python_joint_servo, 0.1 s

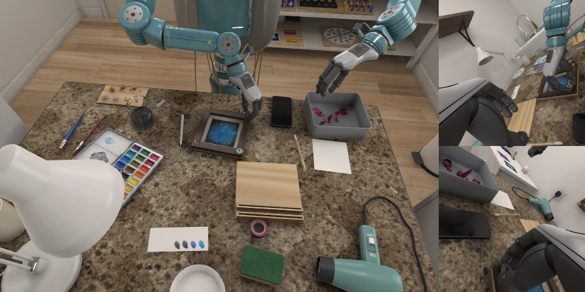R joints 72 5 -91 92 33 -64 56, 452 119 51, 1 0 -100, 77 64 1, 13, tips 15 31 125, 24 58 125, 6 59 126. L joints 28 85 -30 110 123 -35 -51, 473 325 186, 22 -26 -94, -61 71 -34, 36, tips 14 -21 124, 21 -72 126, 4 -72 125. Torso joints 268. Base. Camera 1071 98 672, -60 -8 -80, -12 99 0
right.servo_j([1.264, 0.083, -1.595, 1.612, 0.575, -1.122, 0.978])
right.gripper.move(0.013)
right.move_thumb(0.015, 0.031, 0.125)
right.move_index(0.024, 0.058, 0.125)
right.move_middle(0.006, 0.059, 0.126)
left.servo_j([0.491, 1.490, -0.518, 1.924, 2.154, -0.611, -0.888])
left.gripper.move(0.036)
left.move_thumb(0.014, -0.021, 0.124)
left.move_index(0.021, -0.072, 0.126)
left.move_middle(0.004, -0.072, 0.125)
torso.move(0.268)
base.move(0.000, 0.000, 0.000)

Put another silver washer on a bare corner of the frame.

right.servo_j([1.258, 0.082, -1.598, 1.605, 0.569, -1.117, 0.977])
right.gripper.move(0.000)
right.move_thumb(0.015, 0.037, 0.123)
right.move_index(0.023, 0.055, 0.125)
right.move_middle(0.006, 0.055, 0.124)
left.move_thumb(0.015, -0.021, 0.124)
